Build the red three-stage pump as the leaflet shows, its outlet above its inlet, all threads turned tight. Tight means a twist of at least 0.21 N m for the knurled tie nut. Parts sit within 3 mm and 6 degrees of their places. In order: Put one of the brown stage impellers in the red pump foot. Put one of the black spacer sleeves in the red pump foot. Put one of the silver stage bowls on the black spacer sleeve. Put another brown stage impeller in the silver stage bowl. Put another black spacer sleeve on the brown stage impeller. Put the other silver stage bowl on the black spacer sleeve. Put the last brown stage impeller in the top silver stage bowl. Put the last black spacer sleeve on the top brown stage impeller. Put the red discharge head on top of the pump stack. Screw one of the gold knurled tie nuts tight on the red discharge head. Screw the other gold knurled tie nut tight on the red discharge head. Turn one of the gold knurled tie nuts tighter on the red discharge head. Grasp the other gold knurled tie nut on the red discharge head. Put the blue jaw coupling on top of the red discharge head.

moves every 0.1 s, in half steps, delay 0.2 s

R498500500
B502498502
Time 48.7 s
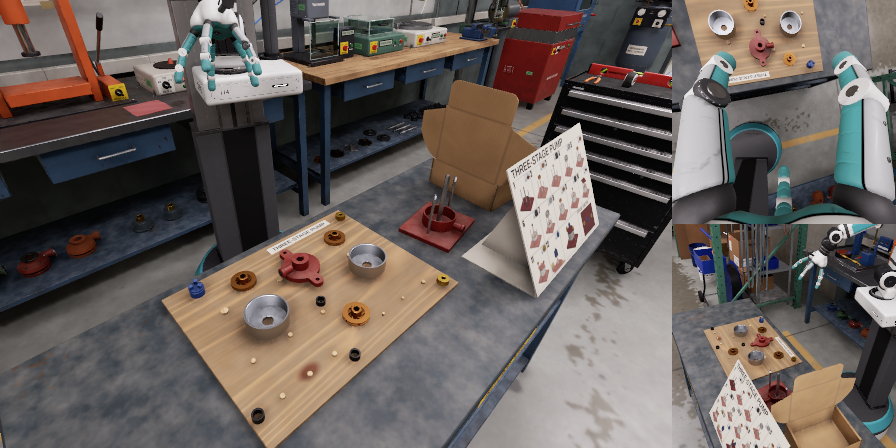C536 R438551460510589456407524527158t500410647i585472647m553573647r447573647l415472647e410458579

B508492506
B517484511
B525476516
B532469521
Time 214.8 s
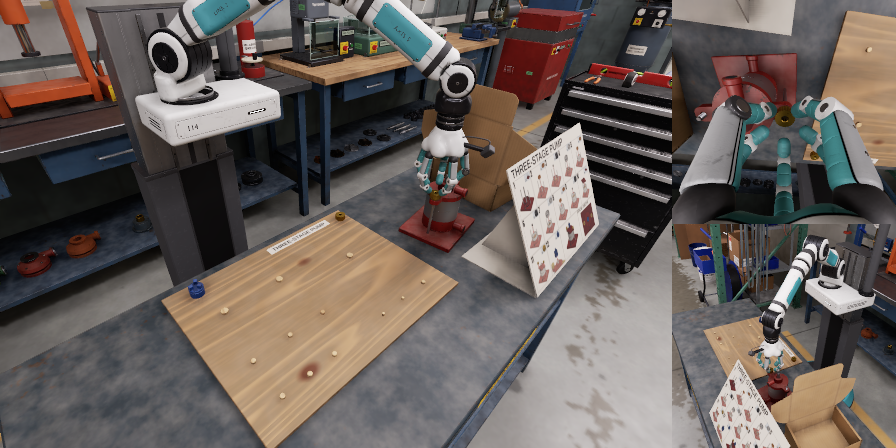C536 R565608447502600500400502503043t500471647i528491647m517524647r483524647l473491646e476497471

R463500509478416474500
R463508509474416475500
R463512510468416479500
R463512509465418483500
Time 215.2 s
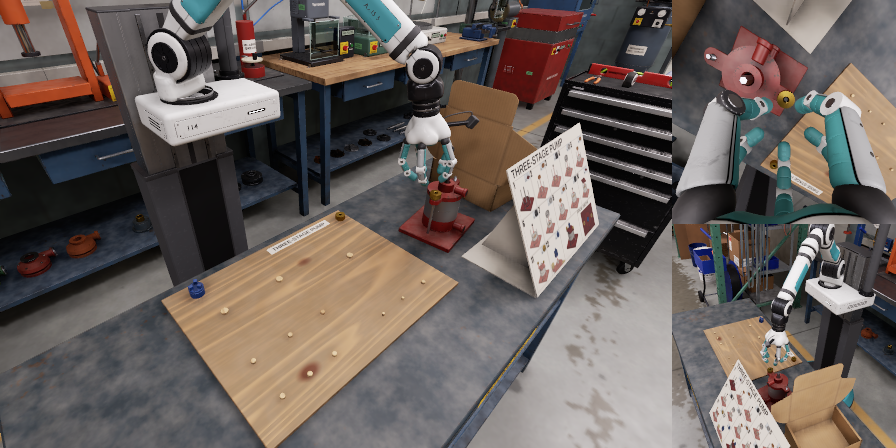C536 R558604448521597494417515446055t500465647i533489647m521529646r479529647l466489646e465483474

R465514510465420492500
R465514508467420501500
R465514508467420510500
R467512508469420515500
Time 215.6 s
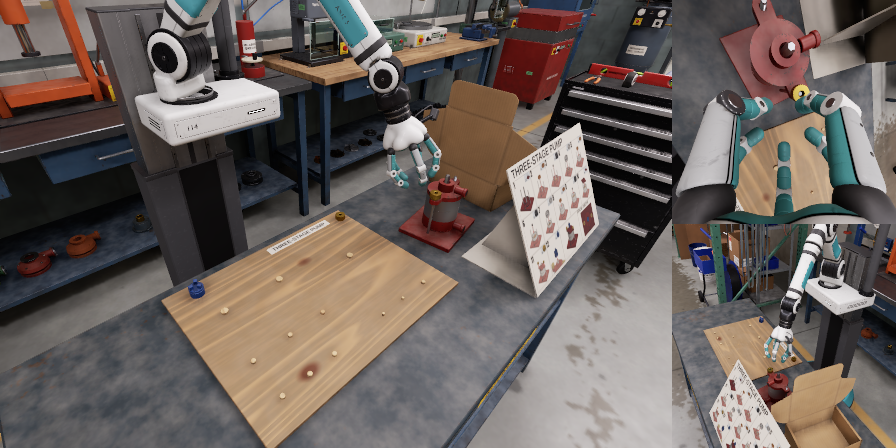C536 R551607451538592489468502405055t500465647i533489647m521529646r479529647l466489646e458476476

R467512510469420517500
R465514510471420515500
R465514508473418515500
R465512508473418515500
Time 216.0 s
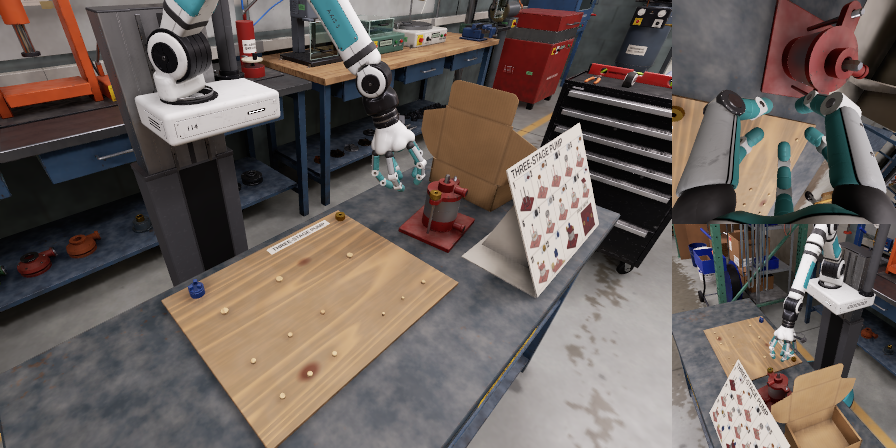C536 R544610453535593490529479407055t500465647i533489647m521529646r479529647l466489646e456475476

R467512508472418513500
R467514508474418512500
R467514508476418512500
R465514508476418512500
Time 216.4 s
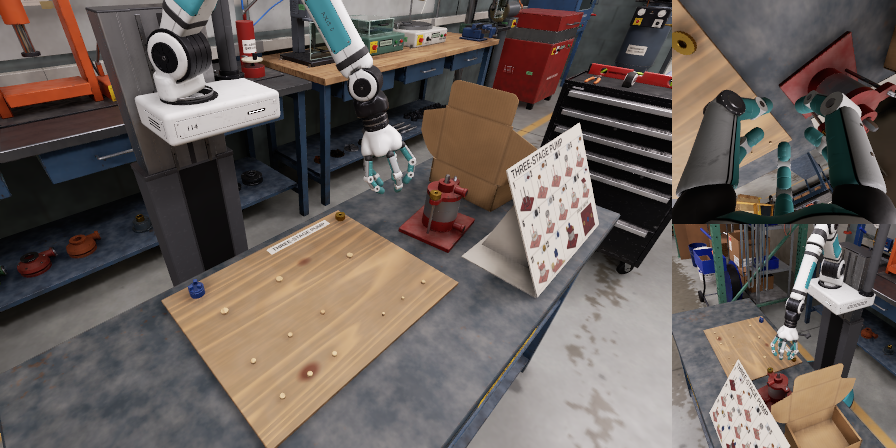C536 R537614455531595491580469448055t500465647i533489647m521529646r479529647l466489646e455475477

R467512510476418512500
R467512510478416513500
R467512508479416515500
R465514508480416513500
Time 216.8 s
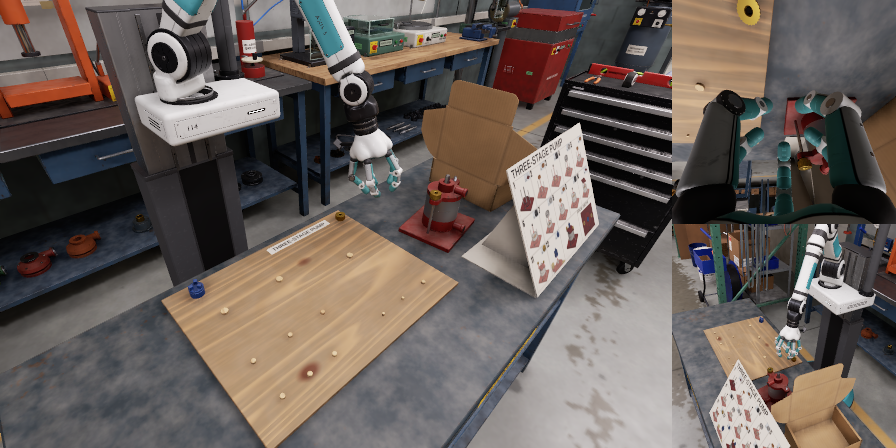C536 R530617457528596492596473512055t500465647i533489647m521529646r479529647l466489646e455474477

R465514510480416511500
R465514508482416510500
R465514508482416510500
R467514508484416510500
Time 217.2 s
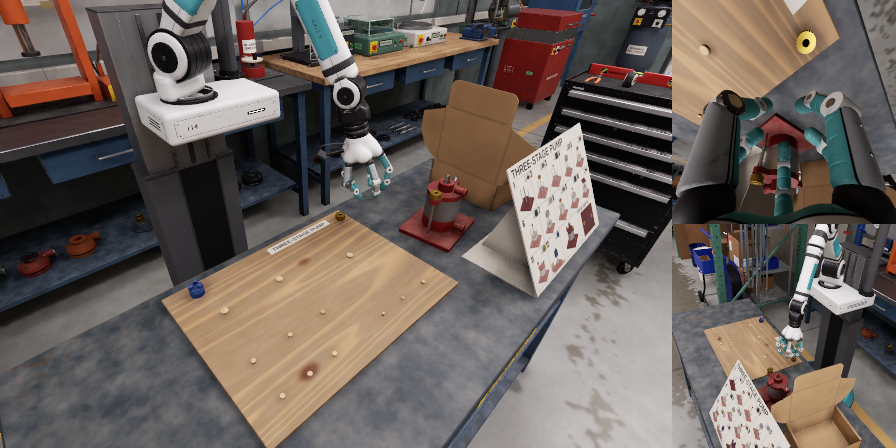C536 R523620459523597493570488571055t500465647i533489647m521529646r479529647l466489646e455474477

R467514510486414509500
R467512508486414511500
R465512508486416511500
R465514510488416511500
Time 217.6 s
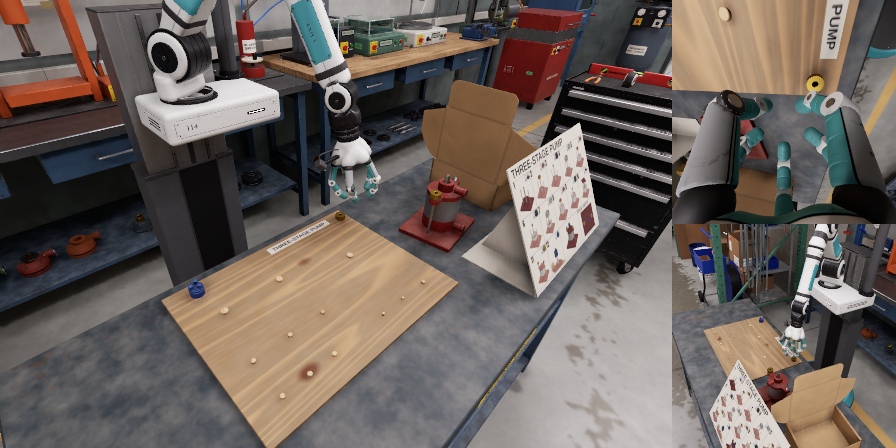C536 R516624461519598495512503599055t500465647i533489647m521529646r479529647l466489646e455474477

R467514510490416509500
R469512507492418508500
R475510506494432508500
R481506504496452509500
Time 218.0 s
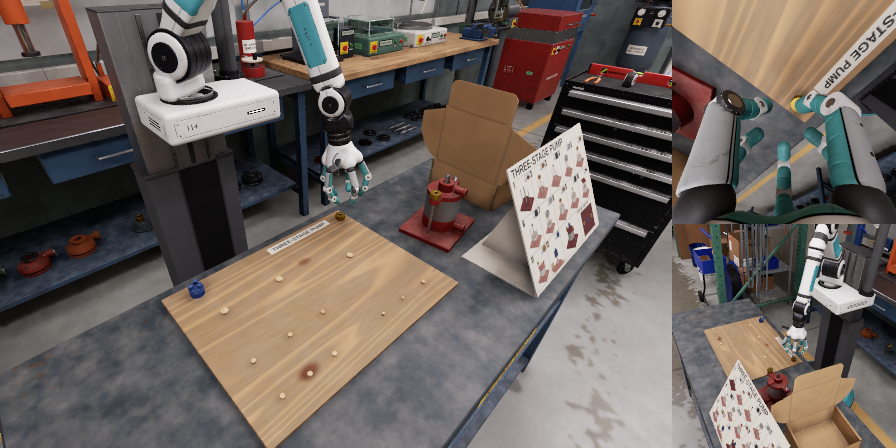C536 R509628463514599496449510586055t500465647i533489647m521529646r479529647l466489646e455474477

R488502503500472508500
R494500501501488504500
hold
hold
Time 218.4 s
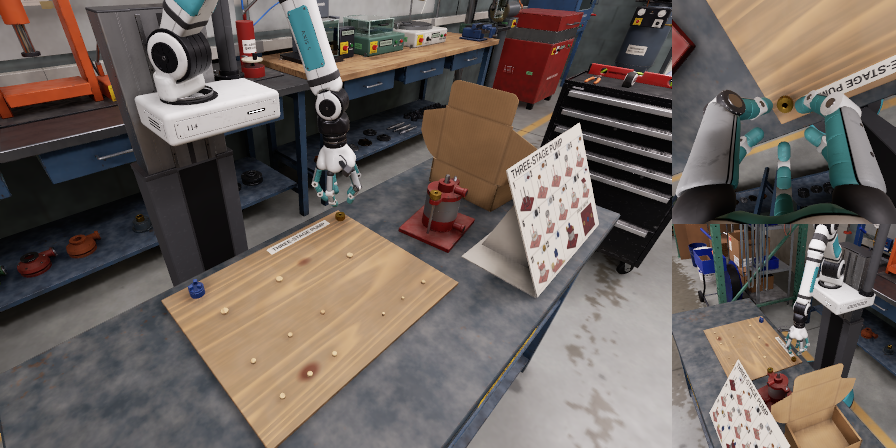C536 R504629464508600498420508560055t500465647i533489647m521529646r479529647l466489646e456475477

hold
hold
R500516498501500504500t500504500i497501500m498498500r502497500l503501500
R503536495502500508500t500505500i495502500m497496500r503496500l504501500
R505550495502500510500t500505500i495502500r503496500l504501500
